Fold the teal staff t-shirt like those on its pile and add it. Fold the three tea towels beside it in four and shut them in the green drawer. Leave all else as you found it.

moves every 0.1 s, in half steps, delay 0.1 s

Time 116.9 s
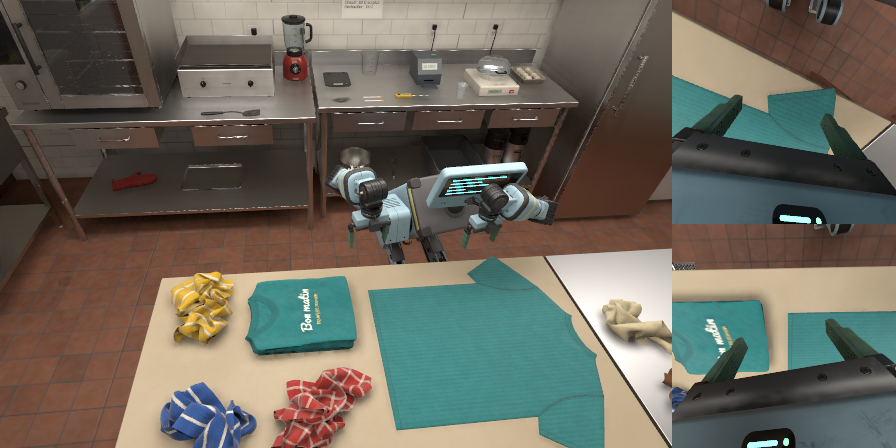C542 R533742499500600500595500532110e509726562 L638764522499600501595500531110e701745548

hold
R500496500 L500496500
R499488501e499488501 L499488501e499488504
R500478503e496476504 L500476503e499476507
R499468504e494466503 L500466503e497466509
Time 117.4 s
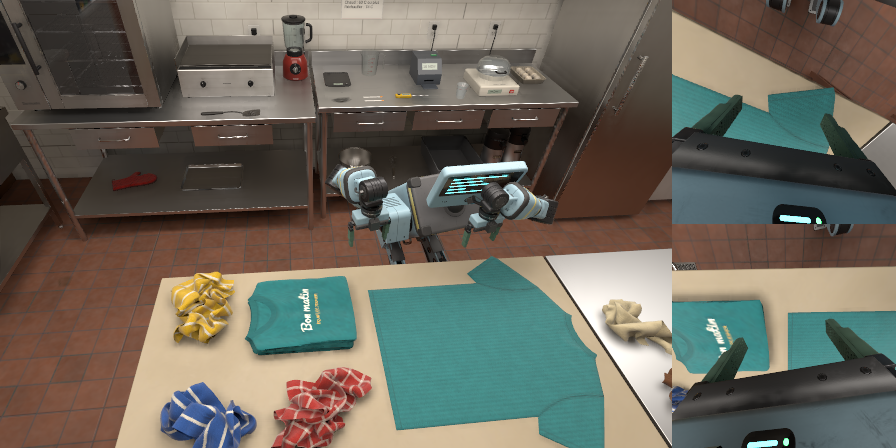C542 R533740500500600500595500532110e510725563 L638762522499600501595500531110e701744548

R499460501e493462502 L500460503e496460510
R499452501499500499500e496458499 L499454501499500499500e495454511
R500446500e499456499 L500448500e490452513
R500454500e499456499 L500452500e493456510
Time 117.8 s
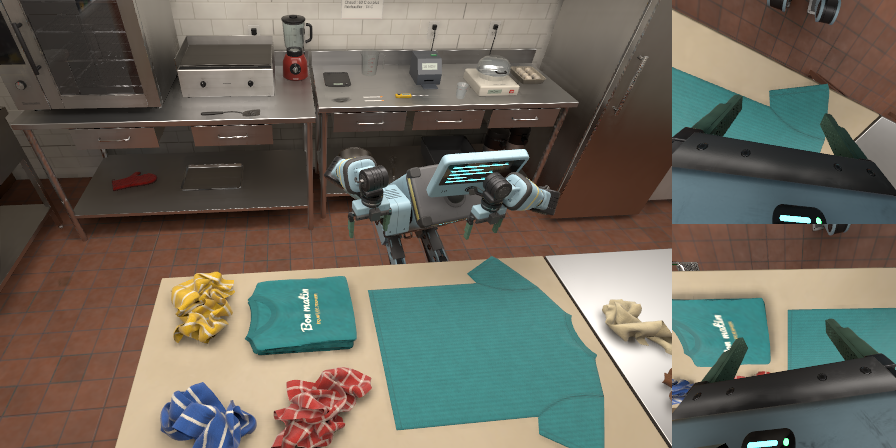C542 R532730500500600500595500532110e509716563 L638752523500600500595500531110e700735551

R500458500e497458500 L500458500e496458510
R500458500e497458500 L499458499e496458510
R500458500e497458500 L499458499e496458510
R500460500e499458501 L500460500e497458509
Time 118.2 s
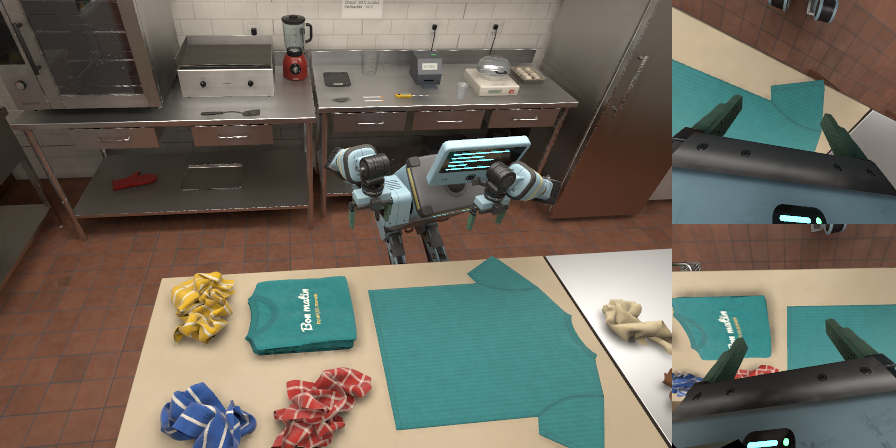C542 R532720500500600500595500532110e508706563 L638742523500600500595500531110e698725553

R500462500e499460501 L500462500e497460509
R500460500e500460500 L501460499e497460509
R500462500e500462500 L500462500e497462509
R501464499e500462500 L500464500e499464507
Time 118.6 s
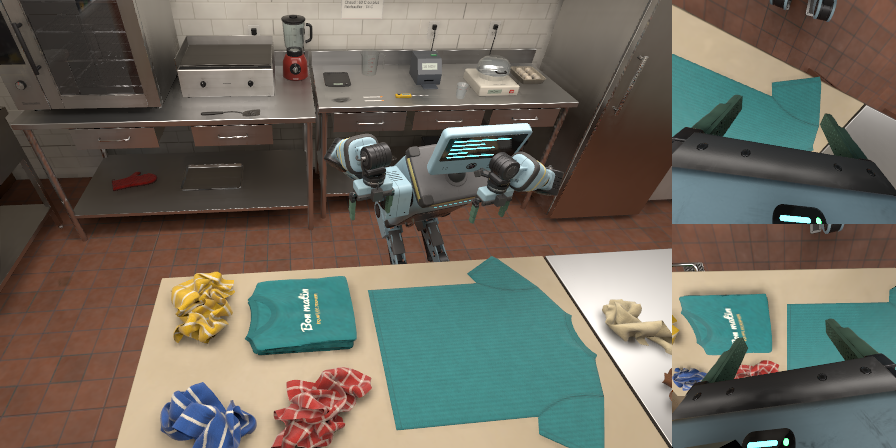C542 R532711500500600500595500532110e508697563 L638733523500600500595500531110e698716555

R501464499e500462500 L499464499e497462506
R499462499e500460500 L500460497e497460509
R499458499e503458500 L501458499e497460509
R501456499e506458500 L500458500e497458509
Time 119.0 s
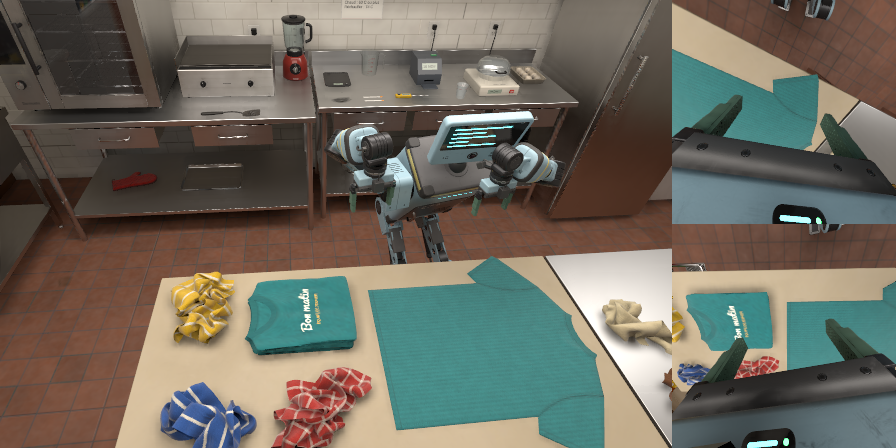C542 R532703500500600500595500532110e508688563 L638725523500600500595500531110e697707557

R501460499e503460500 L500462500e497460509
R500464500e501462501 L500462500e497462506
R499462499e504460501 L501460499e497462506
R501460499e506458500 L500462497e497460506
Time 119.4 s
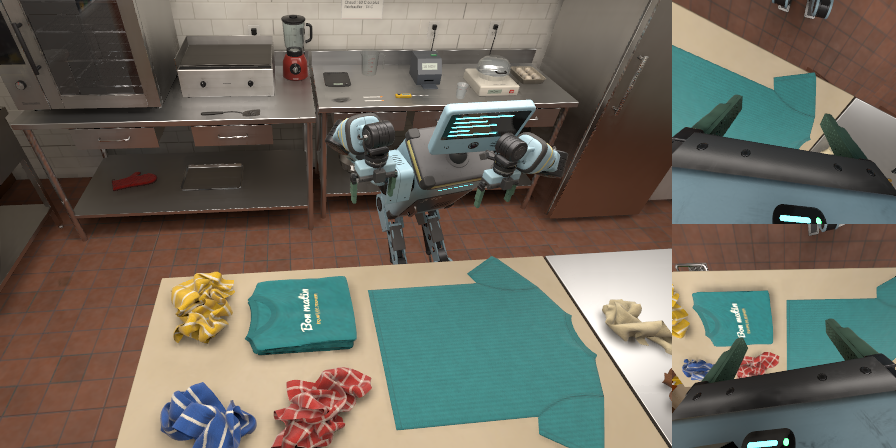C542 R533694500500600500595500532110e509679563 L638716523500600500595500531110e696698558

R501468499e500462500 L501468499501500501500e499464504
R500478497501500501500e496468502 L501476499e503470503
R500488497e499480499 L501488499e501482501
hold
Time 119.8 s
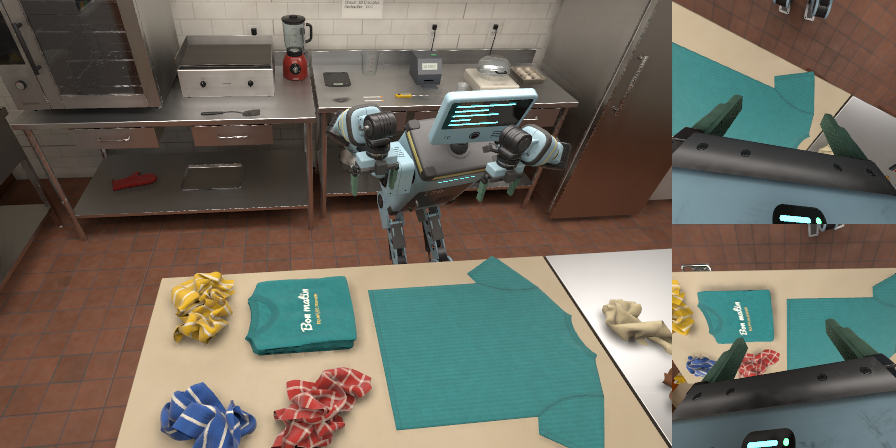C542 R533687500500600500595500532110e509671563 L638709522499600501595500531110e696690559

R500500500 L500500500
hold
hold
hold
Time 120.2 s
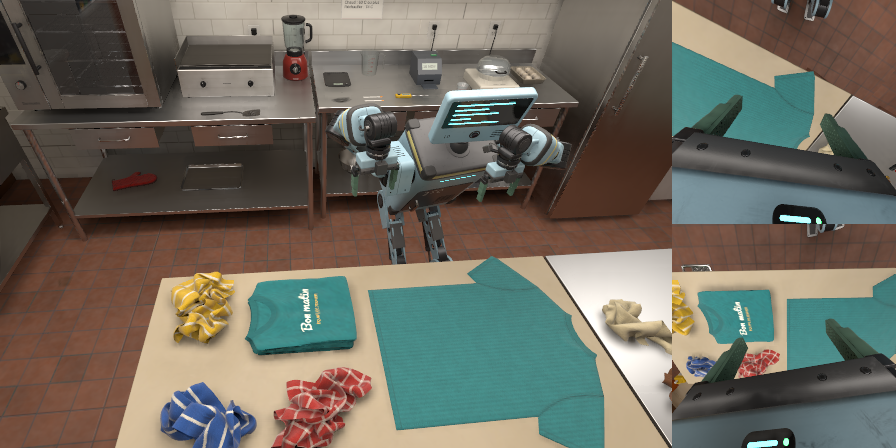C542 R533688499500600500595500532110e509670563 L638710522499600501595500531110e696690559

B500499498
B499494492
B498486482
B497478472
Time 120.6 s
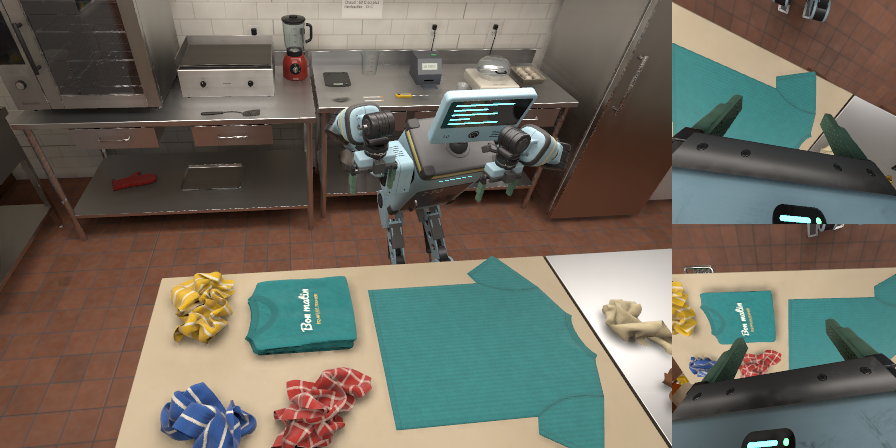C542 R530687501499600500595501530110e508670564 L636710521499600501596501529110e694690558

B497473464
B496470461
B496470461
B496473465
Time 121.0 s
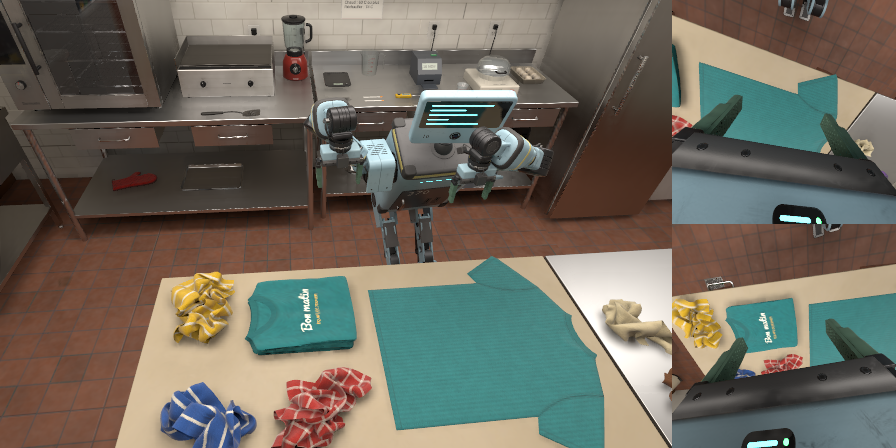C542 R503688508500600500598500520110e491670573 L611710517499600501598500519110e675690549

R501498501 B497478471
B498485481
B499494491
hold
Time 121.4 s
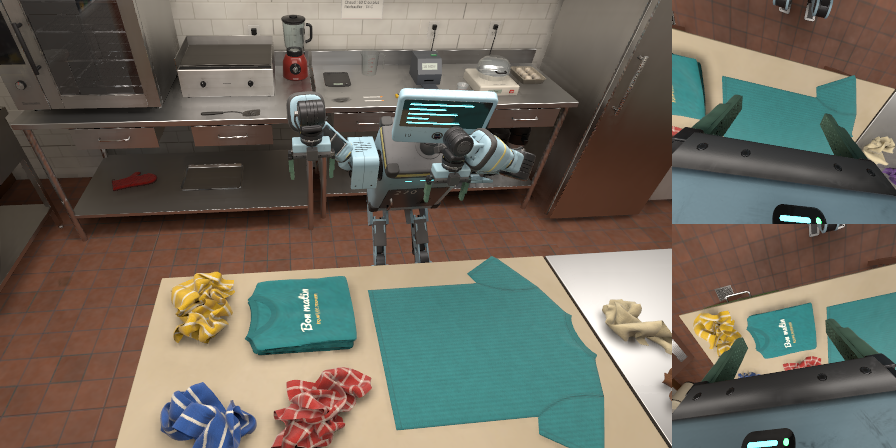C542 R485688516500600500599500512110e476670582 L593709517500600501599500511110e658690542

hold
hold
hold
hold
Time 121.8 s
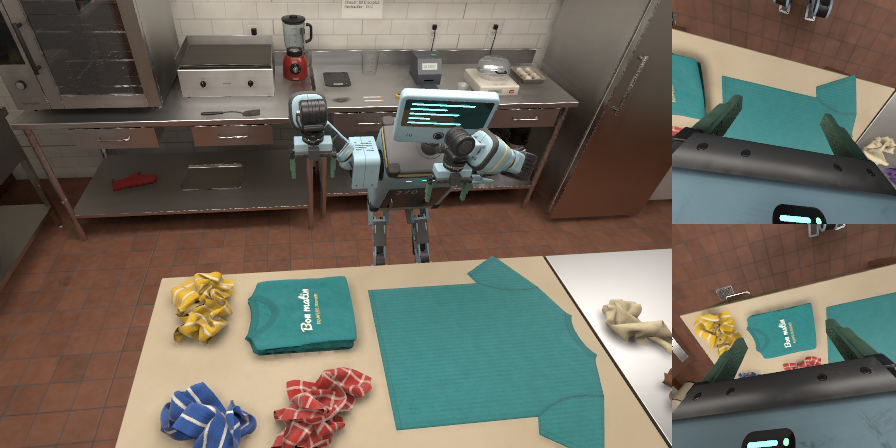C542 R486687516500600500599500512110e476670583 L594709517499600501599500511110e658690542

hold
hold
hold
R497500500
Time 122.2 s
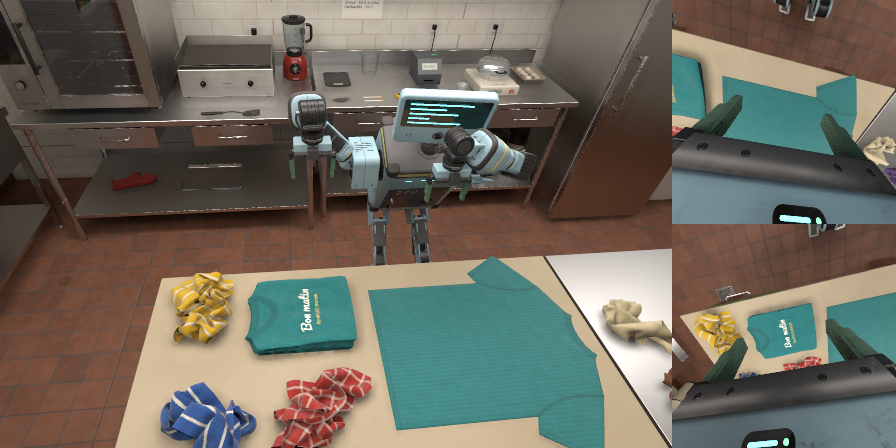C542 R486687516500600500599500512110e476670583 L594709517499600501599500511110e658690542

R494500503499504499500
R490500507497506497500
R485500510497508497500
R480502512496510496500
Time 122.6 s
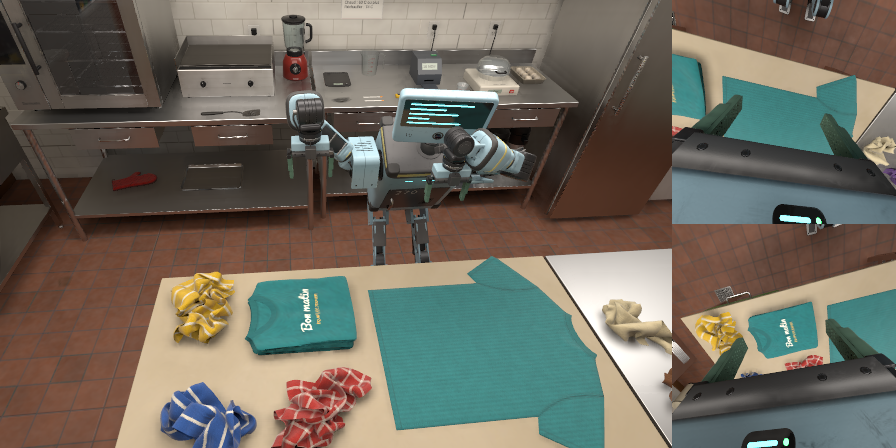C542 R484687517501600499600499509110e475671584 L594709517499600501599500511110e658690542

R478504515494512494500
R475506518494514494500
R472506521494516492500
R471508519493518490500
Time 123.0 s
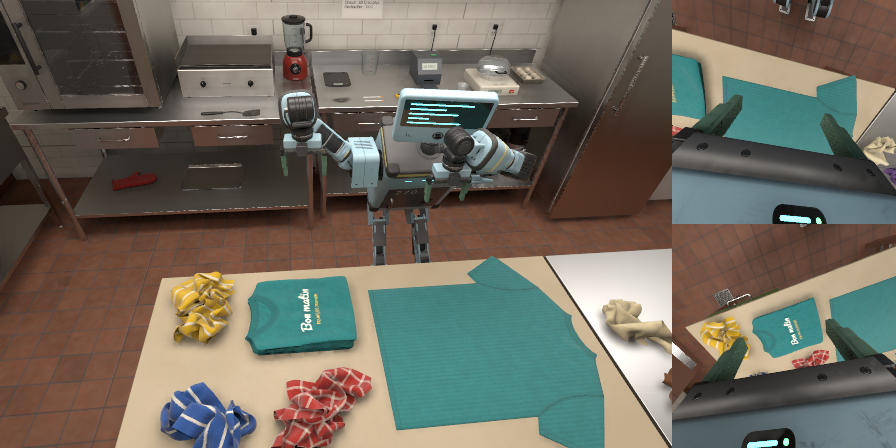C542 R479688520505600494600495499110e471674588 L594709517499600501599500511110e658690542

R468512519491518489500
R469516521493518487500
R471518519493520487500
R474520516493522485500
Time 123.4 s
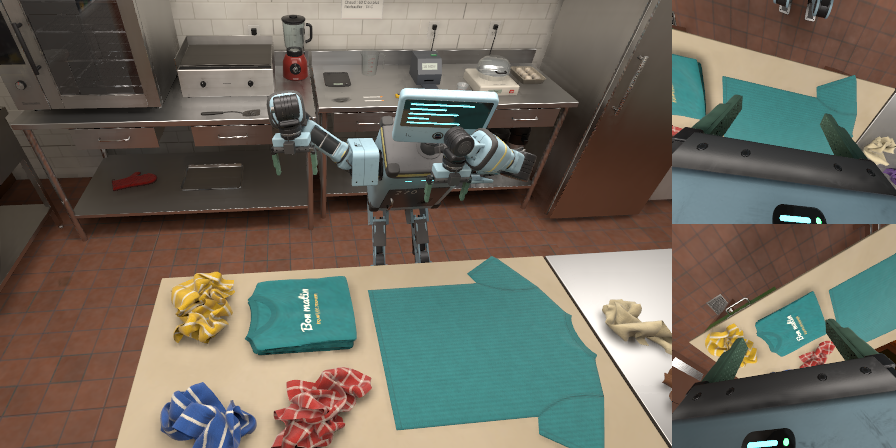C542 R472691525512598487598486485110e464681595 L594709517499600501599500511110e658690542

R476524516491520483500
R480528512492520482500e464560515
R486528506492520482500e466562507
R490530502494518480500
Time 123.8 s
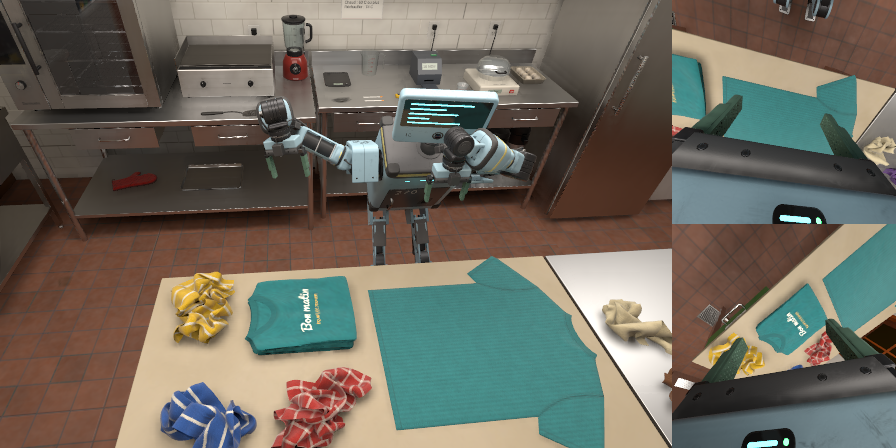C542 R467697528523595478591472471110e456692600 L594709517499600501599500511110e658690541

R499528499494516480500
R507528493494516480500
R515526487492514479500e478568482
R524522481494510478500e482568472
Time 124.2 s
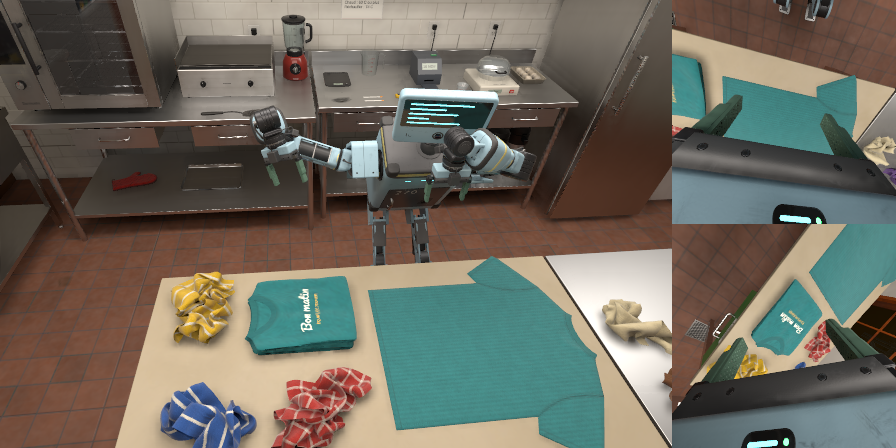C542 R467703528533589469581456462110e450707600 L594709517499600501599500511110e658690542

R531522477497508480500e488562464
R537522472498506482500e492560456
R544522468500504483500e496554449
R553520465501500487500e504546440
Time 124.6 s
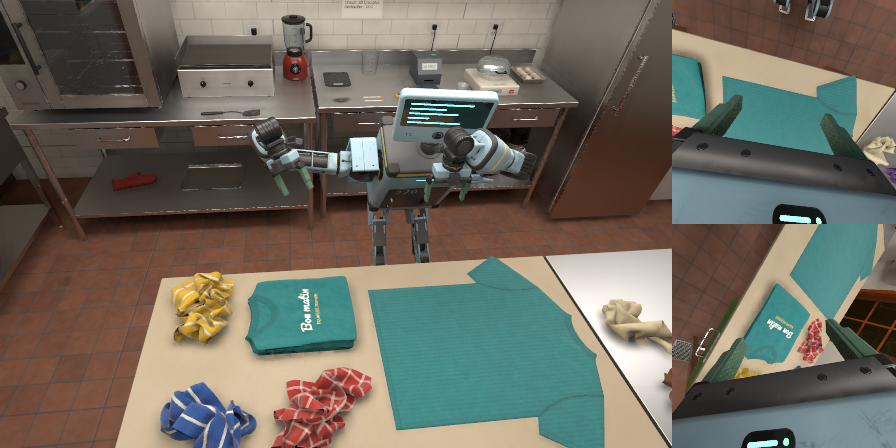C542 R474708522545582464571443459110e447721592 L594709517499600501599500511110e658689542

R561516464503496491500e511540433
R570510464503496494500e515528429 Le500500500
R578504464503494497500e518520426
R585502465501490501500e525508422
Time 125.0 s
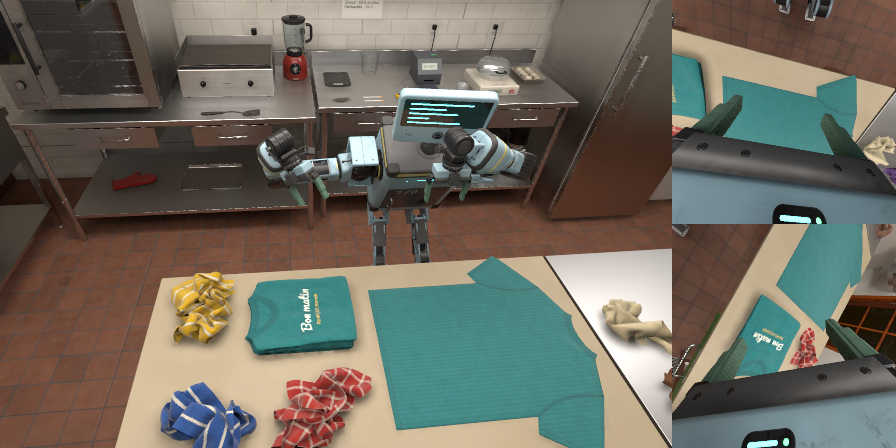C542 R488712514550580467568440459110e449730578 L594710517500600501599500511110e658689541

R592510461503488506500e529502426
R591528457503484511500e534496427
R581546456505480515500e531496441
R573556459508478518500e531494447
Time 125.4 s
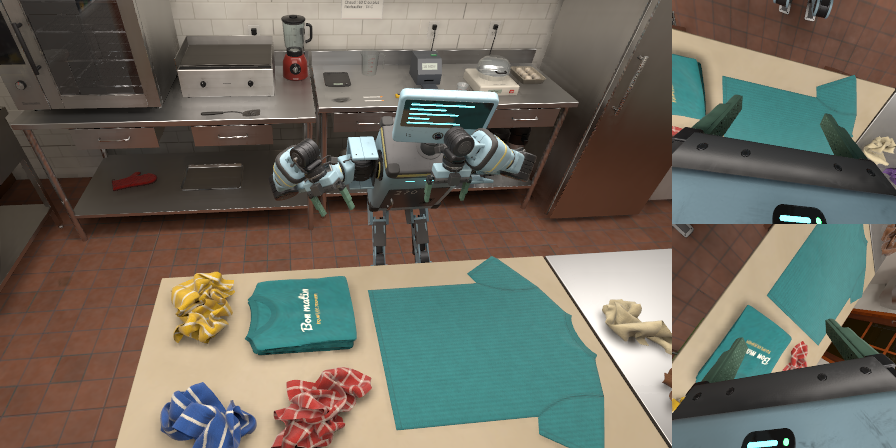C542 R507716505548584475576445465110e455730561 L594710517500600501599500511110e658690542

R567560464508478518500e530494454
R561562470506478520500e530496457
R559558476505478521500e533494457
R555556480505480521500e532492461
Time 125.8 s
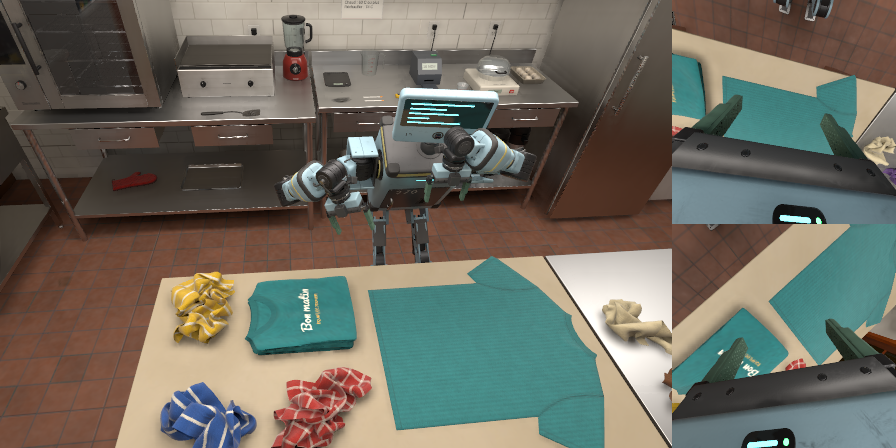C542 R522730497538591487588460476110e462729550 L594710517500600501599500511110e658689541

R549552483503480520500e527490468
R545552488503480520500e529490470
R539548491502482518500e530486471
R537544493502484518500e525488477
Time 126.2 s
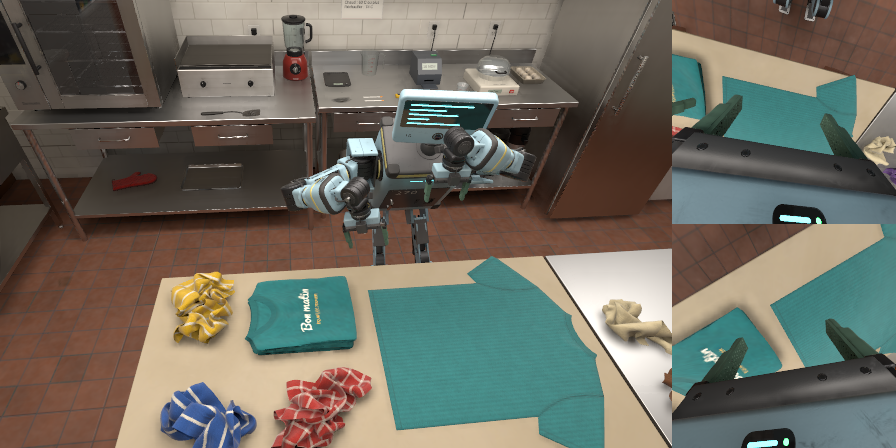C542 R533741493525597495596474489110e470727541 L594709517500600501599500511110e658690542

R530544495502484518500e523490478
R525538497500486517500e526490478
R521530495500488514500e524490481
R518530498500488514500e518488484
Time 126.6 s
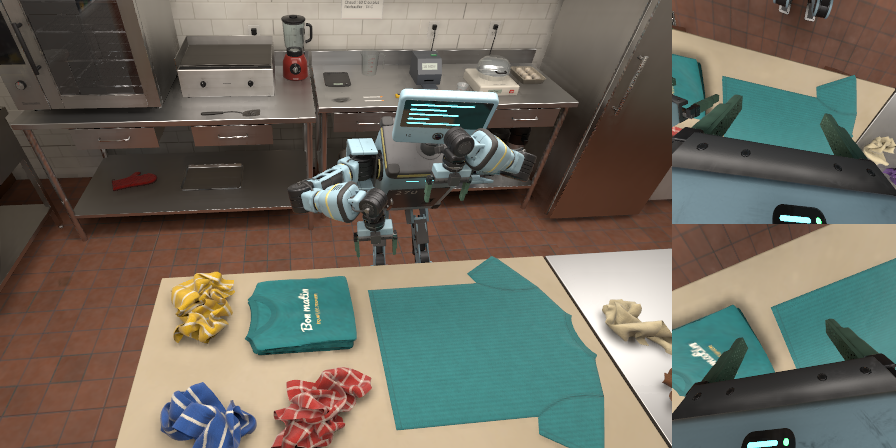C542 R539750492512599499599488500110e475724536 L594709517500600501599500511110e658690541

R514528500500490511500e517492485
R510522498500492511500e514496488
R507518498500492508500e511496491
R506514500500494506500e510494493
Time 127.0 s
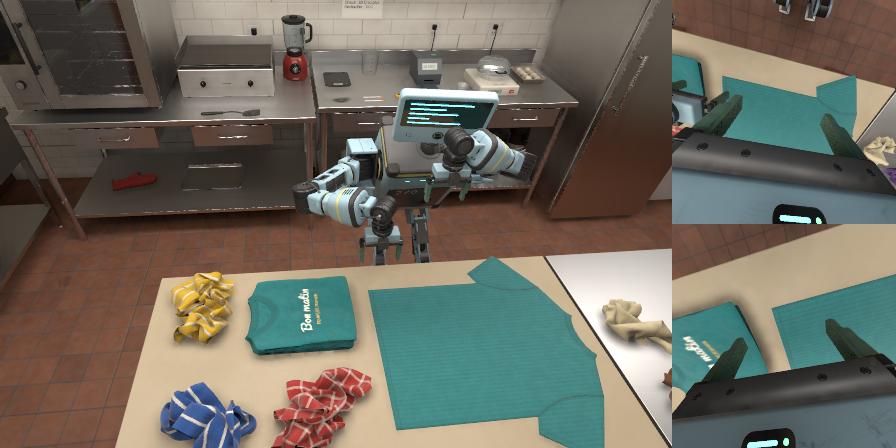C542 R542756492503600500600497508110e479723533 L594709517500600501599500511110e658690541

R506510500500496506500e507494498
R503506500
hold
hold
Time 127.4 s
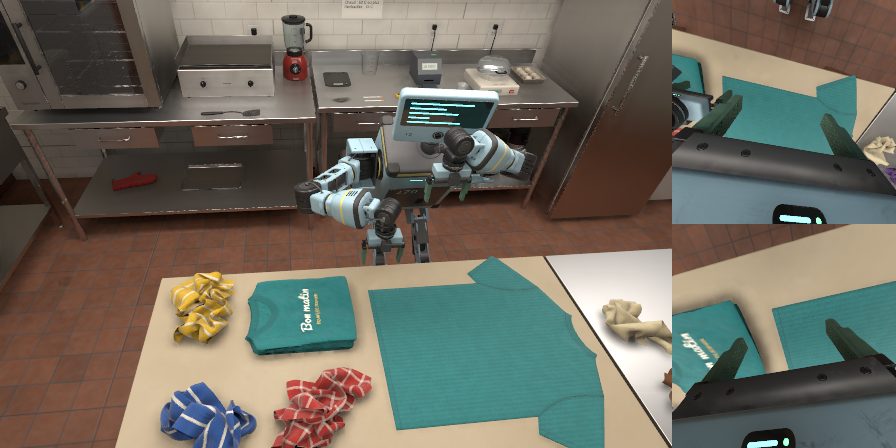C542 R543758492500600500599500511110e481722532 L594709517500600501599500511110e658689541

R500500500500500500497 L516506504500500500497e521496507
R501502499 L537514508500500500492e547490512
R503502497500500500495 L557520513e568488518
R503502497500500500489 L570528514500500500494e581496519
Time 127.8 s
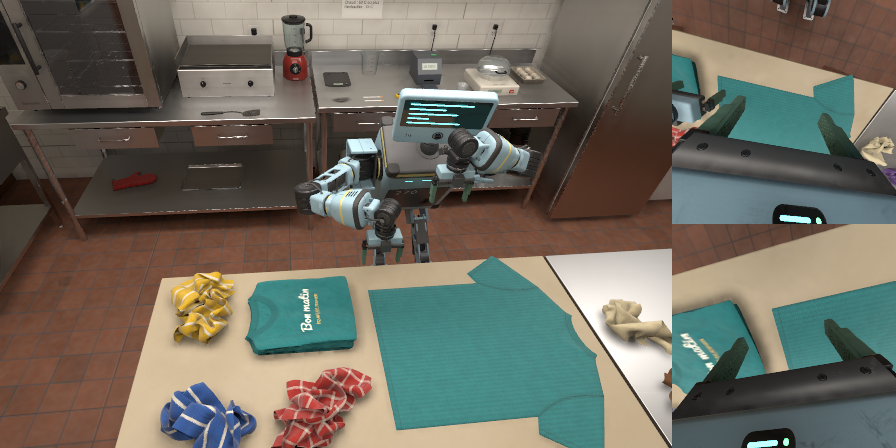C542 R543758491500600500599500511102e481722532 L599711518500600500599500511102e663688543

R501506499 L574534515
R500506497500500500494 L574536515500500500494
R500510497 L571540515
R500512497500500500494 L570542514500500500494
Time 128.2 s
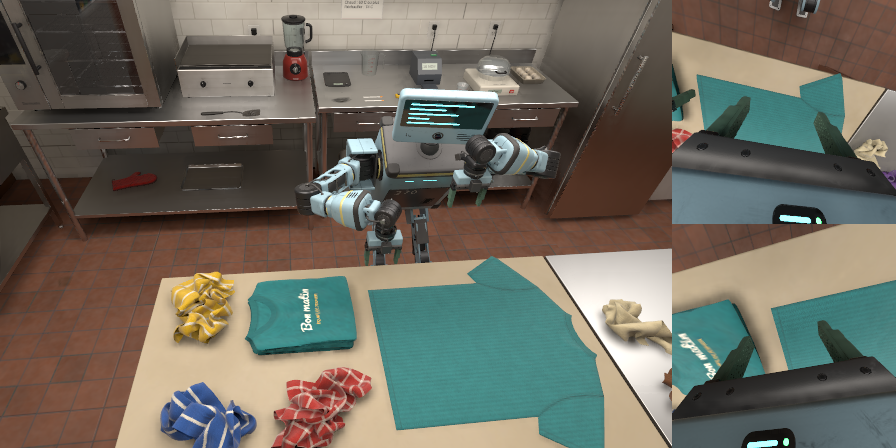C542 R543759491500600500599500510090e481723532 L616719521499600500599501511090e681691546

R501512499 L568544512e568528521
R503514497499500501493 L567548514501500499493
R503516497 L564550514
R500518497500500500493 L561554511500500500493
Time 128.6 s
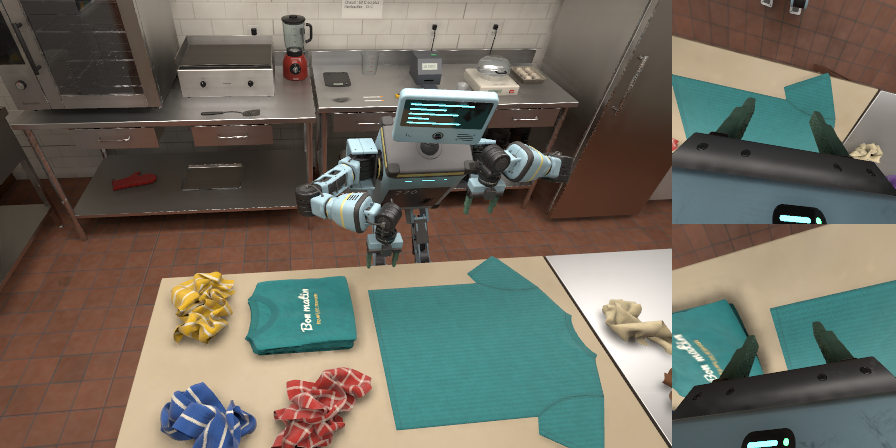C542 R543763490500600500599500511077e481724531 L631730524500600500599500511077e697698550

R500520497 L560558510
R500520497500498500493 L557560510500500500493
R501522496 L553564509e547536531
R501524496500500500494 L548566507501500499494
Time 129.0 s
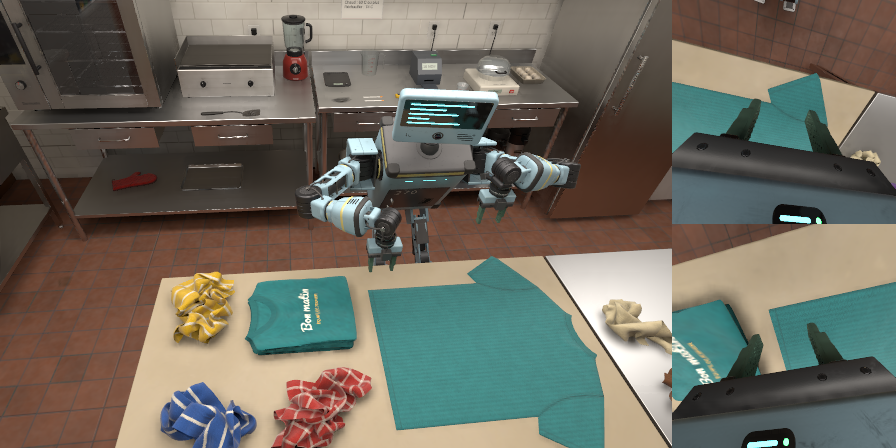C542 R543767490500600500599500511063e481726531 L644743527499600500599501511063e710708556

R500526497 L544568506
R501528499500500500495 L541572506500500500495
R503532497 L536574506
R501536496500500500495e501508499 L531576505500500500495
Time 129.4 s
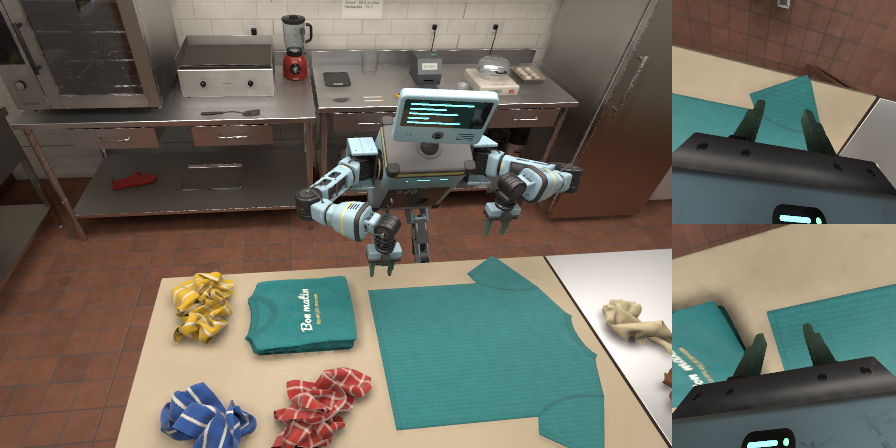C542 R544773489500600500599500511052e481728531 L653759528500600500599500511052e719717563

R500538497 L528578502e523534525
R500540497500500500495e500508500 L526578502500500500495e519530524
R501544499e500520500 L521578501
R503542497e500524500 L518576501
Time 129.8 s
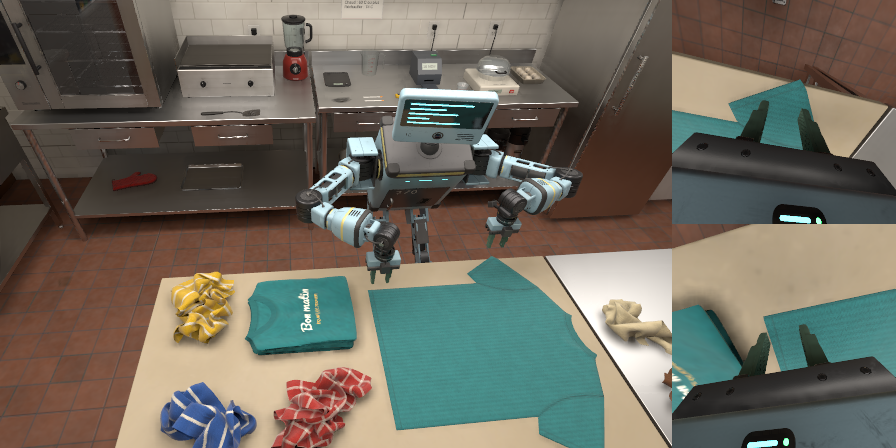C542 R544782488500600500599500511042e481730531 L659776529500600500599500511042e725725568

R500536497e500518500 L513564501
R500524497 L507546501
R500512500 L503522500
R500504500500500500497 L500506500500500500497
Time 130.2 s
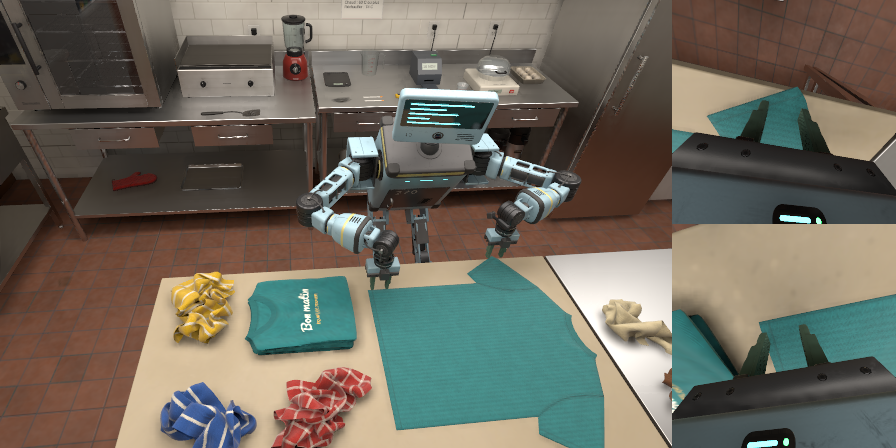C542 R544789488500600500599500511042e481734531 L662789529500600500599500511042e726731571

R500500500500500500497
R500500500
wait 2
R500502500 L500502500
R499506501 L500506500
R497510500 L501510499
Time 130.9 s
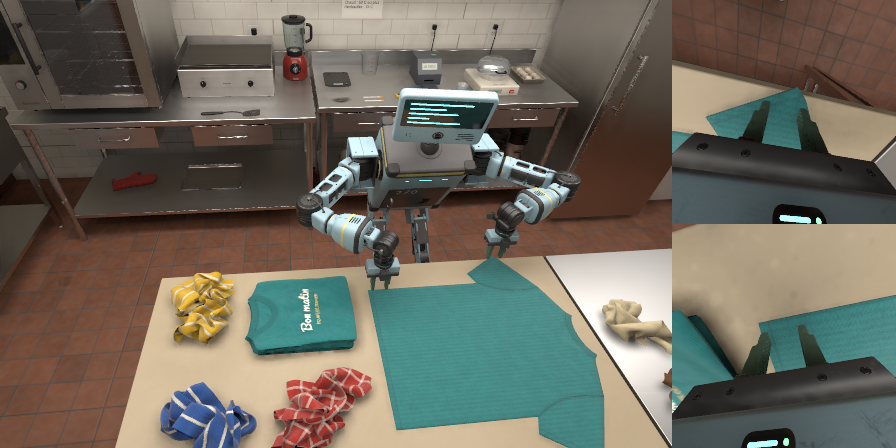C542 R544789488500600500599500511039e482735531 L662789529500600500599500511039e726732571

R497512500 L500512497
R499512501 L499512499
R499510501 L500510500
R500510500 L500510500
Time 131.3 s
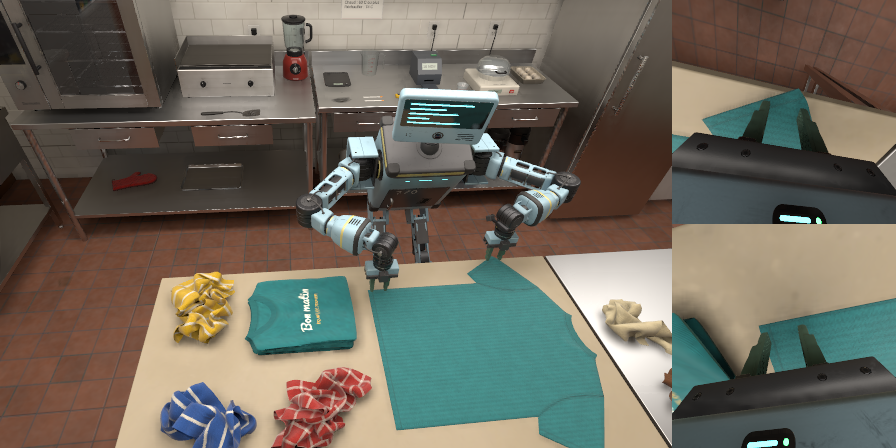C542 R543791488499600500599501511039e481736531 L662791529500600500599500511039e726733570

R500512500 L500510500
R499512501 L501512499
R497510500500500497500 L501512499499502501500
R497510500 L500510500
